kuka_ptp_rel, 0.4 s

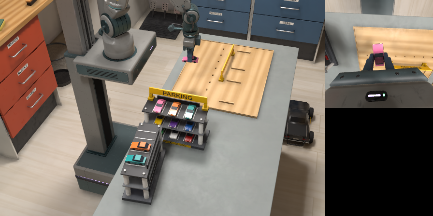R joints 32 18 38 134 -19 33 15, 407 19 997, 1 1 -100, -11 99 1, 28. Torso joints 589. Base. Camera 801 -1412 2041, -26 69 -67, 95 32 -4

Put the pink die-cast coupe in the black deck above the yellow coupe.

PTP_REL {A1 19.12, A2 -5.28, A3 1.58, A4 -2.98, A5 7.36, A6 6.71, A7 -23.85}
GRIP(0.0)
